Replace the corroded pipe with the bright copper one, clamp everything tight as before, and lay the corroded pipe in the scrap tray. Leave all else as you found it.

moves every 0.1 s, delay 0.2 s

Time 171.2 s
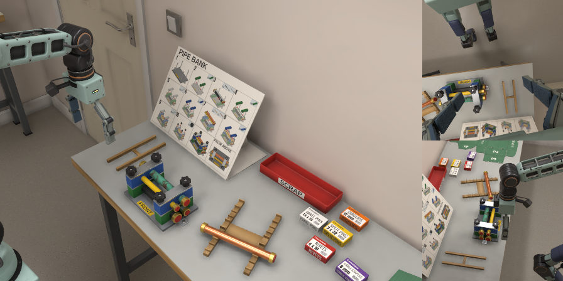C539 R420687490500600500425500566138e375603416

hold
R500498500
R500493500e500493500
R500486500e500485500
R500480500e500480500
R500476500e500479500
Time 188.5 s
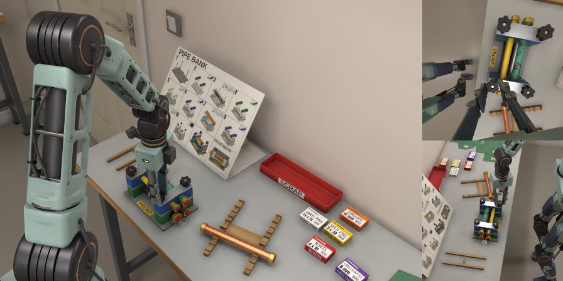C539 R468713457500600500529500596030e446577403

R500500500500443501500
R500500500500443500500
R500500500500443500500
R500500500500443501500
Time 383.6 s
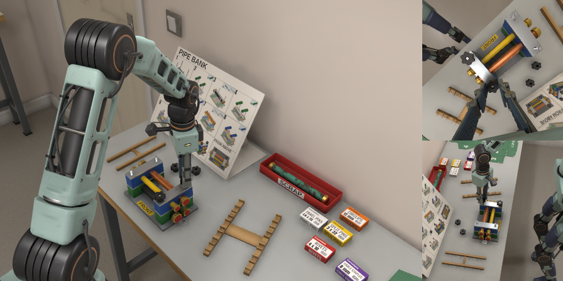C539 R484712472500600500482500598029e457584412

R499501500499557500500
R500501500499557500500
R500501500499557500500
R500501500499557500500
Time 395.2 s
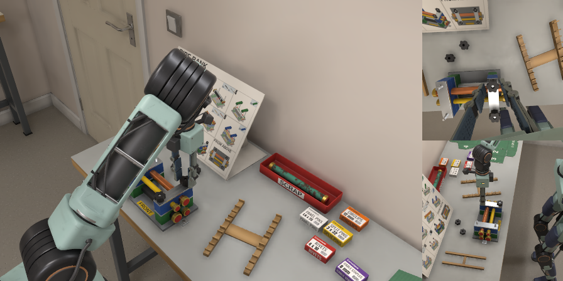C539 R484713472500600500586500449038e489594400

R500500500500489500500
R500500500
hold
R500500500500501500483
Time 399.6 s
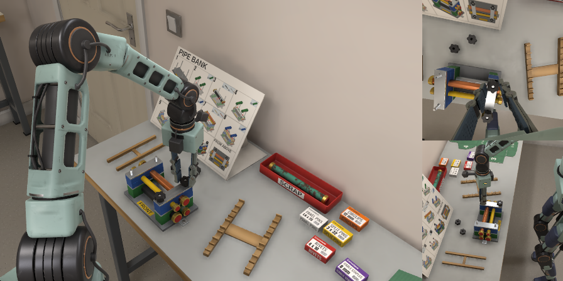C539 R484713472500600500593500462036e439588421

R501500500500444500500
R500500500500443500500
R500500500500444501500
R500500500500444501500
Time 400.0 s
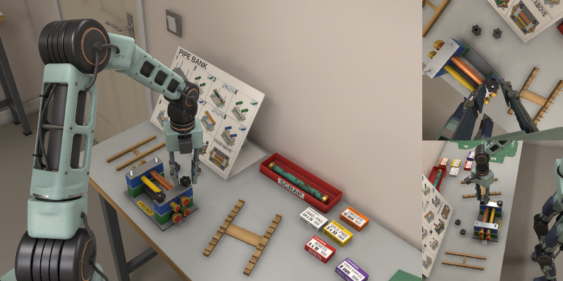C539 R484713472500600500598500519038e444587418

R500500500501443500500
R500500500501443500500
R500500500500444501500
R500500500500443501500
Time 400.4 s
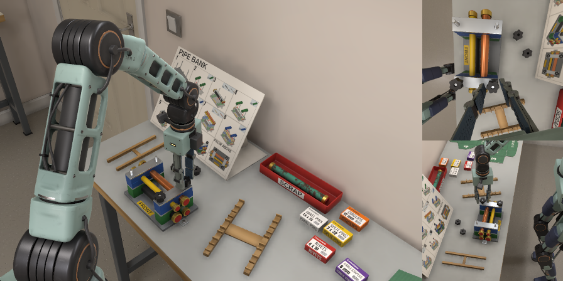C539 R484713472500600500540500592038e451585415

R500500500500443500500e519499492
R500500499500443500500
R500500500500443501500
R500501500500444501500
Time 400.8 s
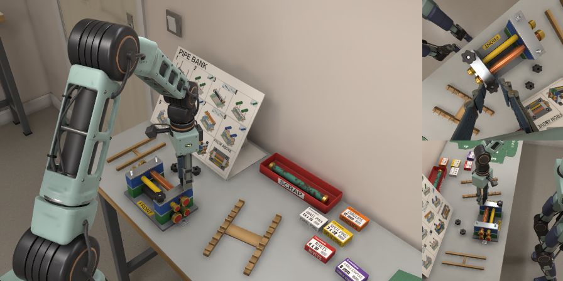C539 R484713472500600500456500590038e458585412

R500500500501444500500
R500500500501444500500
R500500500500443501500
R500500500500444501500
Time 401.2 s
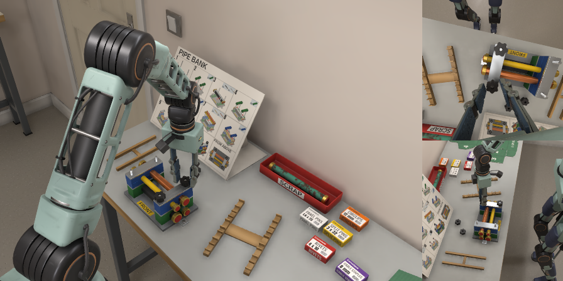C539 R484713472500600500403500525038e465585409

R500500500500443500500
R500500499500443500500
R500500500500443500500
R500500500501444500500
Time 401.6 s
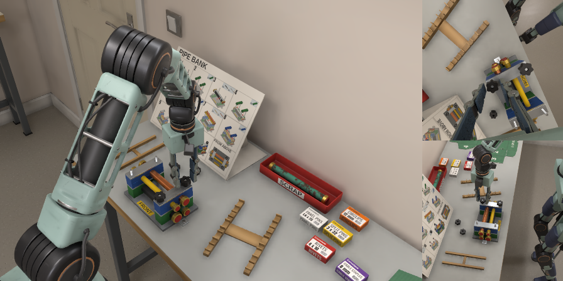C539 R484713472500600500412500452038e472586407

R500500500501443501500
R500500500500444501500
R500501500500444500500
R500501500501444500500
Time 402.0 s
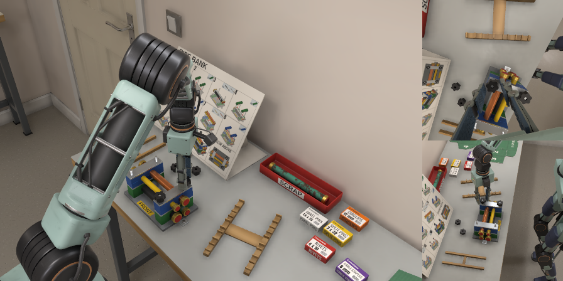C539 R484713472500600500491500400038e479589404

R500500500500444500500
R501500500500447500500
R500500501500467500500
hold
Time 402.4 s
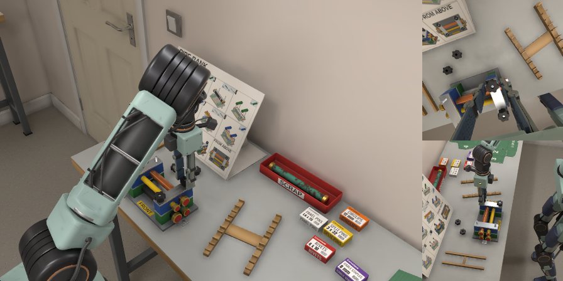C539 R484714472500600500568500427038e487592401

hold
hold
R500500499500502500483
R500500499500507500500
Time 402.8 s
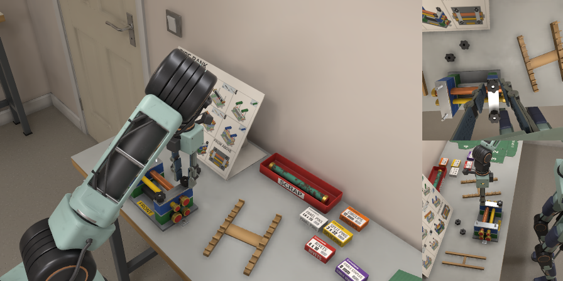C539 R484714472500600500581500441038e490594400

R500500500500526500500
R500500500500546500500
R500500500500555500500
R500500500500557500500
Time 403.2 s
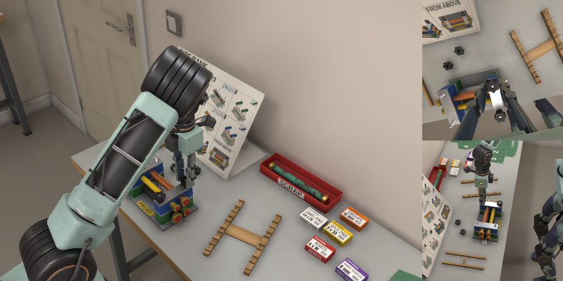C539 R484714472500600500569500428030e488593401

R500500500500556500500
R500500500500556500500
R500500500499556500500
R500500500499555500500
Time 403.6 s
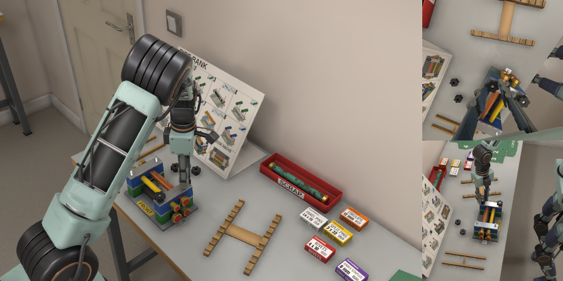C539 R484714472500600500481500402029e480589403

R500500500499556500500
R499500500499556500500
R499500500499557500500
R499500500499556500500
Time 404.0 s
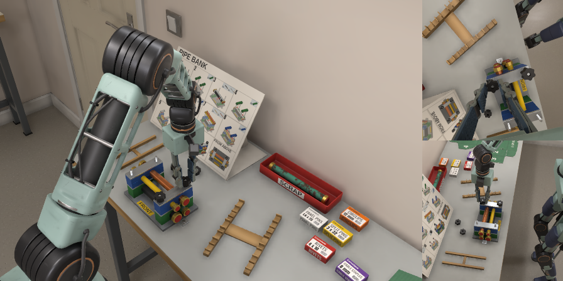C539 R484714472500600501414500450029e473586406

R499500499499555500500
R499500499499556500500
R499500499499557500500
R499500500499556500500
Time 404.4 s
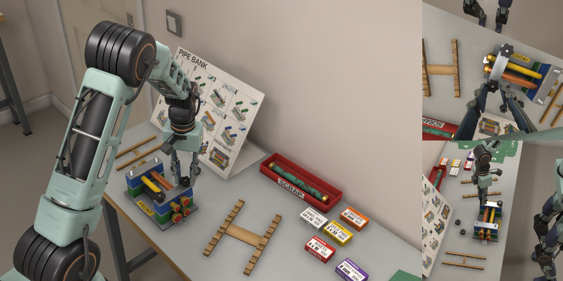C539 R484714472500600501402500521029e465585409

R499500500499556500500
R499500500499556500500
R499500500499555500500
R499500500499556500500e488501505
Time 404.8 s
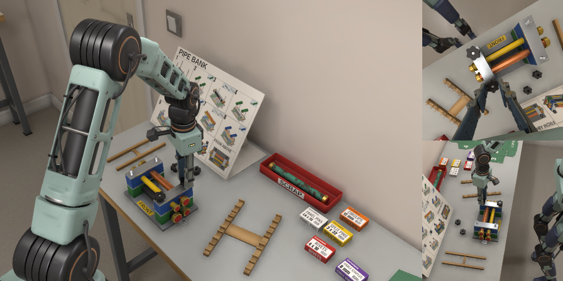C539 R485714472500600500462500593029e458585412

R499500500499556500500
R499500500499557500500
R499500500499555500500
R499500500499556500500
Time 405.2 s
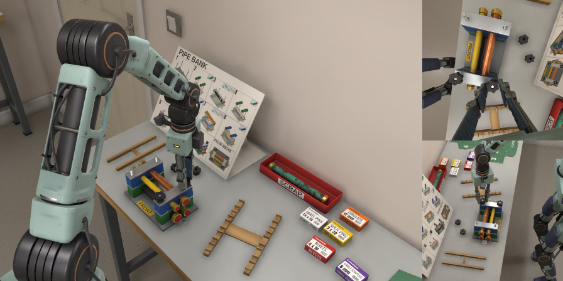C539 R485714472500600501535499594029e453585414

R499500500499556500500
R499500500499555500500
R499500500499546500500
R499500500499535500500
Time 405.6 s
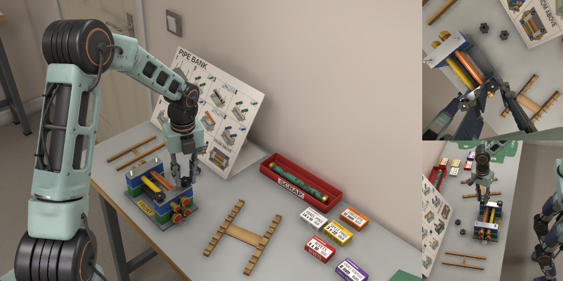C539 R484714472500600501593500535029e446586417

R499500500500520500500
hold
hold
R500500500500500501515
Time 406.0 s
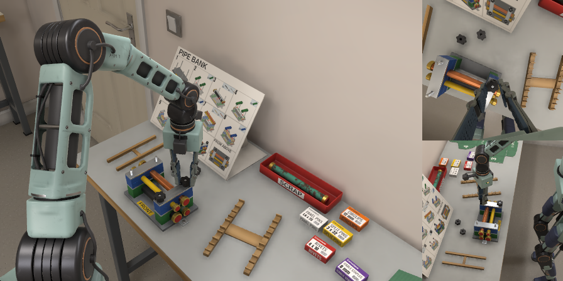C539 R484714472500600500599500483030e441587420

hold
R500500500
hold
R500498500500499500500
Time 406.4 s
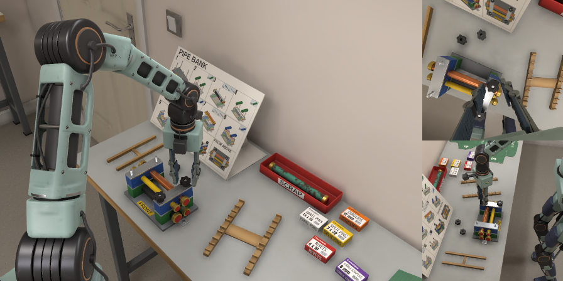C539 R484713472500600500599500483045e442587420

R501487501500493500500
R501476504500484500500
R502476512500469500500
R504484521500456500500
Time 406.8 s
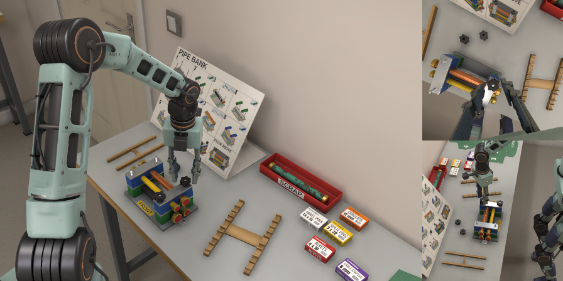C539 R484710472500600500600500491045e442586418

R506492530500450500500
R506498535500450500500
R506500536500451500500
R506501537501450500500
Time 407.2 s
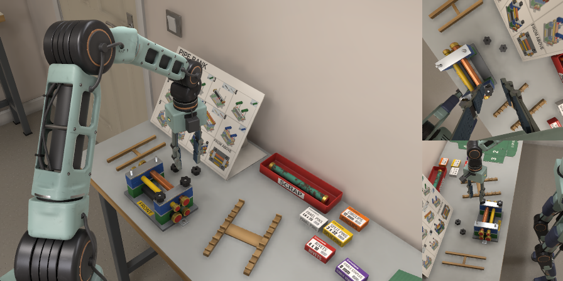C539 R486703483500600500584500554045e446587418

R506501537501449501500
R506502536501449501500
R506508531501450500500
R504515523501450500500
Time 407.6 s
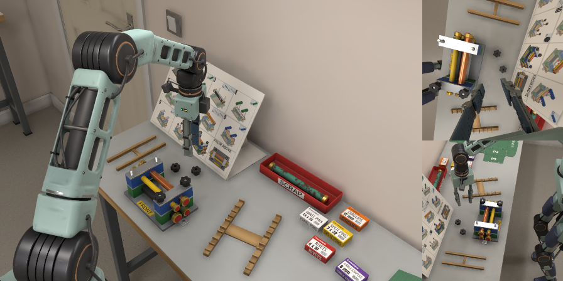C539 R489704499500600499524501597045e454596426

R502523514501450501500
R501530507501451501500
R501535503501450500500
R500536501501451500500
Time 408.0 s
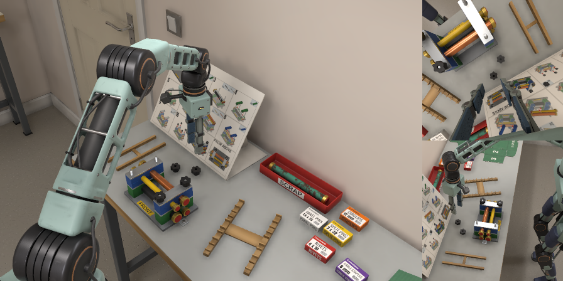C539 R490712508500600499450501586045e462606432

R499533500501456500500
R500529500501462500500
R500516500501478500500
hold
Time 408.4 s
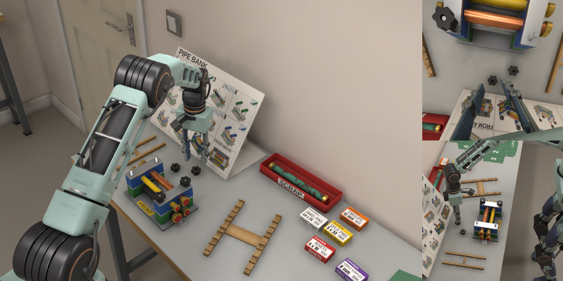C539 R490727508500600499406500534045e468613435

R500499500500499500500
hold
hold
R500508500
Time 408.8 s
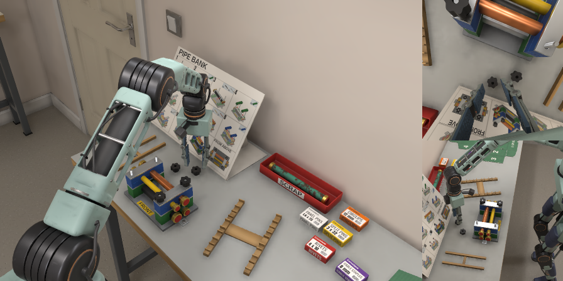C539 R490729508500600500402500521045e470615435

R500515500
R500517500
R500514499
R500508500
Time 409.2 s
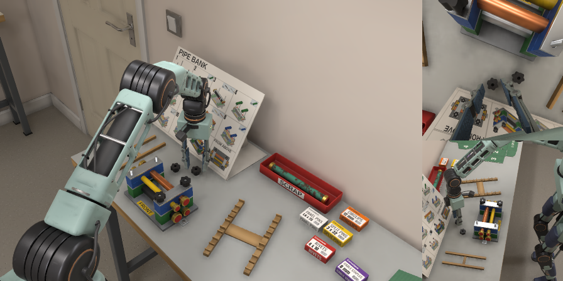C539 R491734508500600500402500521045e470617436

hold
R499500500
hold
R500500500500500500460
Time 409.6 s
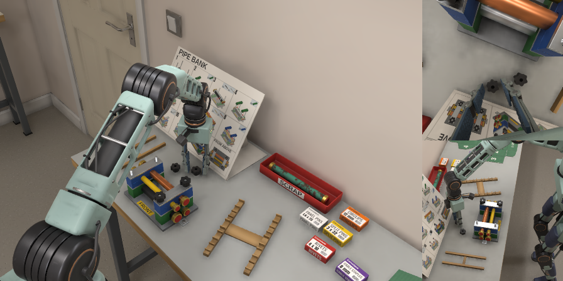C539 R491737508500600500402500521045e470619437

R500500500500500500460
R500500500500500500460
R500500500500500500461
hold
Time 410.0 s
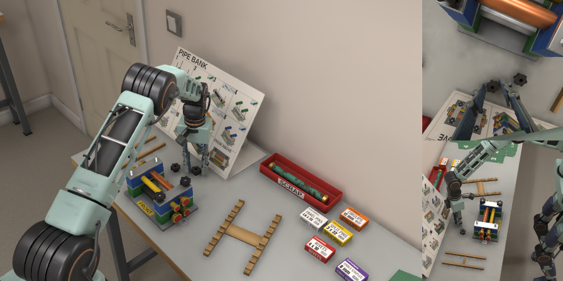C539 R490737508500600500402500521034e470619437

hold
R500498500500498500500
R500486500500487500500
R500472500500474500500
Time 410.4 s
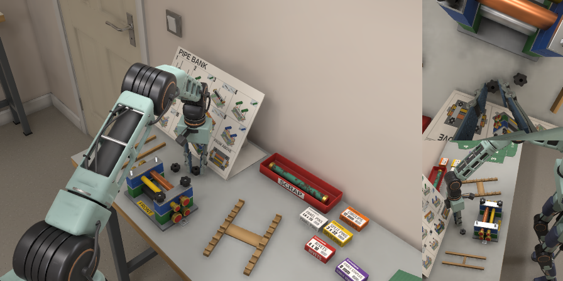C539 R490736508500600500402500521029e470619437

R501465500501462501500
R500465500500452501500
R501465500500448500500
R500464500500446500500
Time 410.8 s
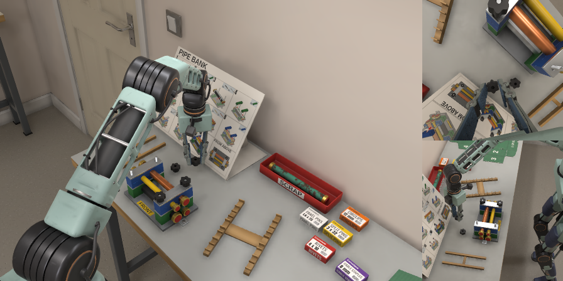C539 R491725508500600500403500476029e472614433

R498467499500447500500
R496470499500447500500
R490477496500447500500
R482484494500447501500
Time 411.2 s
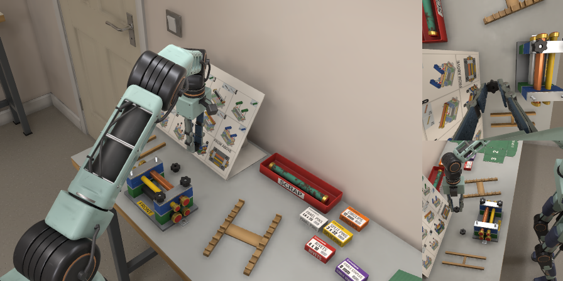C539 R490709508500600500451500413029e476608427

R474492492500447501500
R470497490500447500500
R467499489500446500500e504494491
R467500488500447500500e506496493
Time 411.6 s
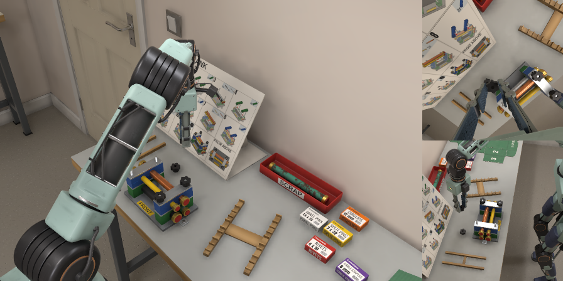C539 R481704505500600500529500404029e478604423

R468501489500447501500
R470503490500448501500
R476510492500448501500
R484515495500452501500
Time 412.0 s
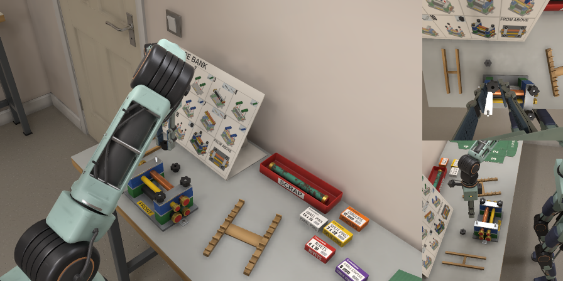C539 R467704500500600500590500456029e480602419

R492511498500471501500
hold
R500500499500499500500
hold
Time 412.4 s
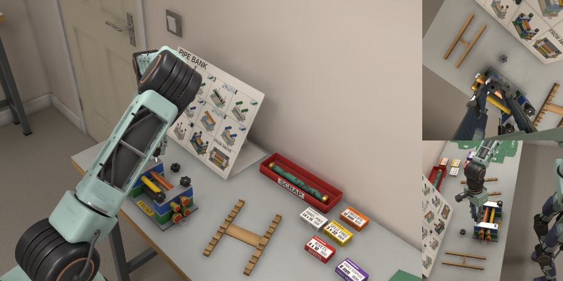C539 R461708498500600500599500510029e483605420

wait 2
R500503500
R500508501
R500511501
R500512500
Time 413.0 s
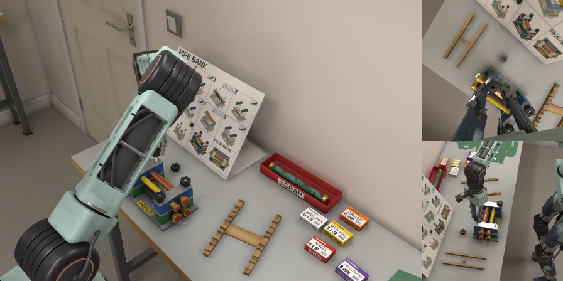C539 R461708498500600500599500510029e483605420

R500508499
hold
hold
R500501500500524500500
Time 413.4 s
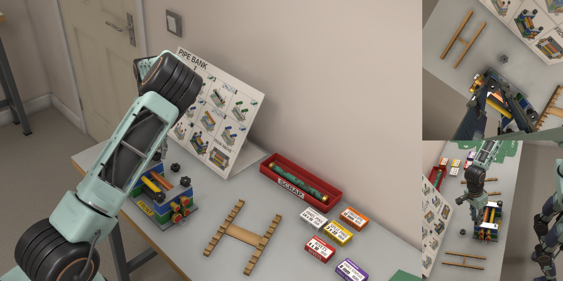C539 R461713498500600500599500510029e483607421

R500501500500548500500
R500501500499558500500
R500501500499558500500
R500501499499557499500
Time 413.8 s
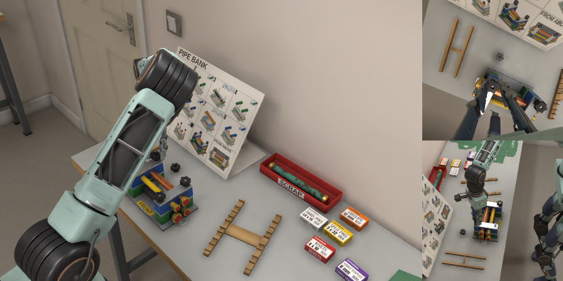C539 R461713498500600500597500475029e480604421

R500501499499557499500
R500501499499558500500
R499501499499557499500
R499501499499558499500
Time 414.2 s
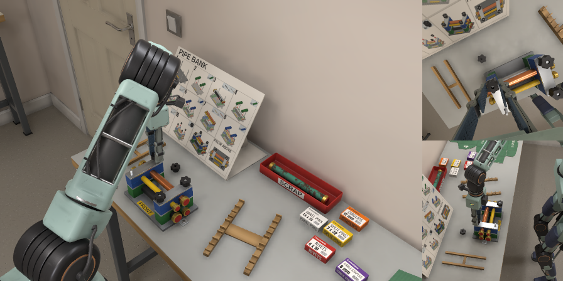C539 R461713498500600501542501409029e473600422

R499501499499557500500
R499501499499557500500
R499501499499558500500
R499501500499557500500
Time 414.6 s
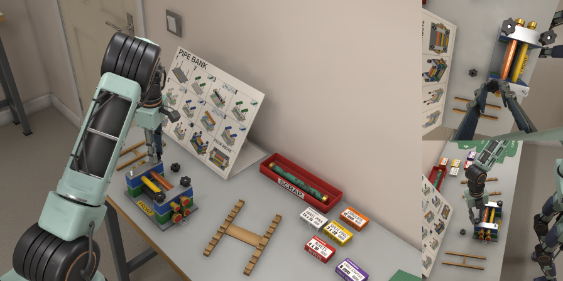C539 R461713498500600501458501409029e465596423

R499501500499557501500
R499501500499557501500
R499501500499557501500
R499501500499558501500
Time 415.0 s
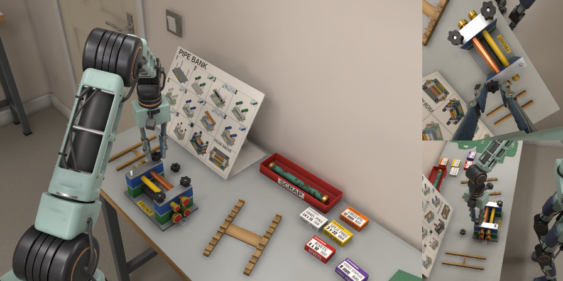C539 R461713498500600501403501475029e457594424

R499501500499557500500
R499501500500557500500
R499501500500557500500
R499501500499557500500
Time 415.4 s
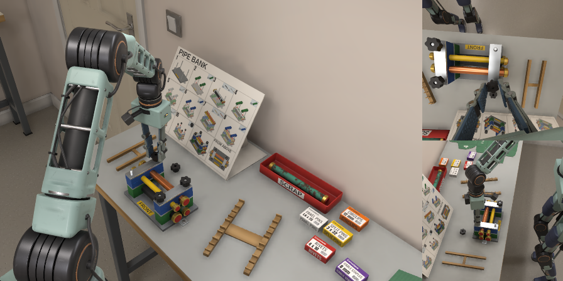C539 R461713498500600500413500549029e450594426

R500501500500557500500
R500501500499557500500
R500501500499557500500
R500501500499557499500
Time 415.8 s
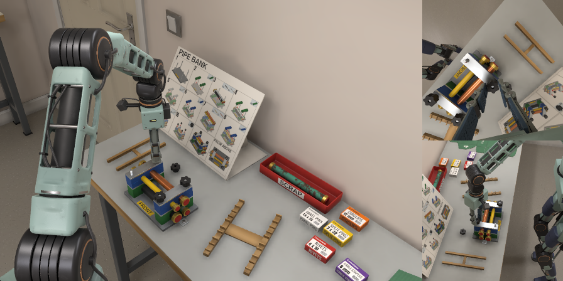C539 R461713498500600501493499600029e442594427

R500501500499558499500
R500500500499558500500
R500500500499557500500
R500500500499558500500
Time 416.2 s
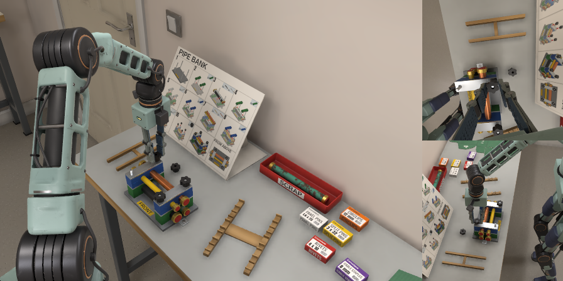C539 R461713498500600500571500570029e435596429

R500500500499554500500
R500500500499534500500
hold
hold
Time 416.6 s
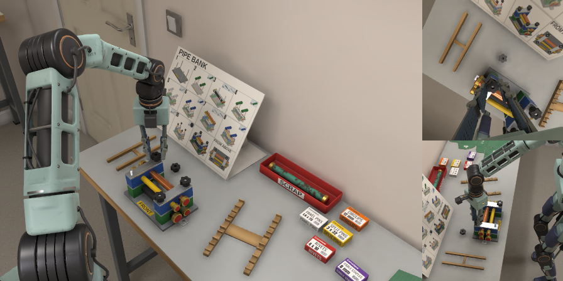C539 R461713498500600500600500493029e428598430

R500500500500500500500
hold
R500500500500500500510
R500500500500498500508
R500500500500492500500
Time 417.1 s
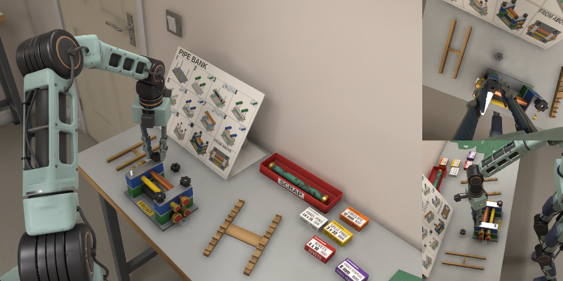C539 R461713498500600500598500482029e427598430

R501500500500473500500
R500500500500454500500
R500500500501445500500
R500500500501443501500
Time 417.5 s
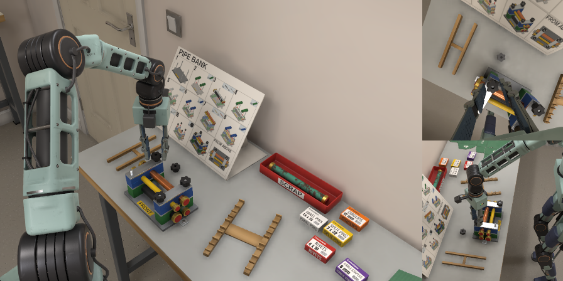C539 R461713498500600500600500502038e429598430

R500500500500443501500
R500500500500443500500
R500500500500443500500
R500500499500443501500
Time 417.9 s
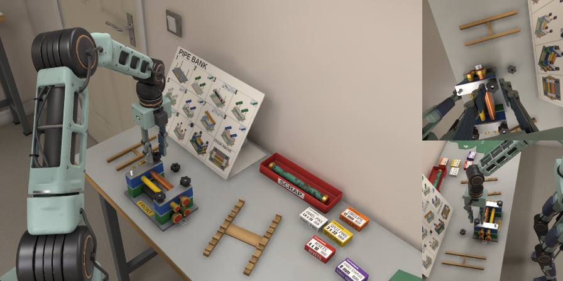C539 R461713498500600500565500576037e436596429

R500500500500442501500
R500500500501443500500
R500500500501443500500
R500500500500444501500
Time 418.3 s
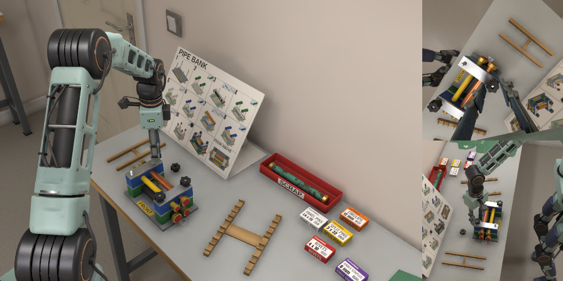C539 R461713498500600500483500599037e443595427

R500500500500443501500
R500500500500443500500
R500500500500443500500
R500500500500443501500
